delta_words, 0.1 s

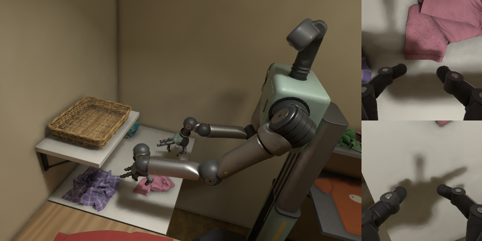R 82 937 1119, -27 96 7, -93 -28 26, 40, tips 0 -29 145, 23 102 129, 0 28 146, -23 100 131. L -80 940 874, 1 98 19, 94 5 -33, 39, tips 0 29 145, 23 -101 131, 0 -28 146, -23 -100 132. Base. Camera 1833, 7 53 84, 99 -13 0

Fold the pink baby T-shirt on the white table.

R right 2 down 1 near 27 tipnear 3 cw 6 tipright 2t500500500i500500499m500501500r500503497 L right 0 open 1t500500500i500498498m500500500r500496496 B500500500
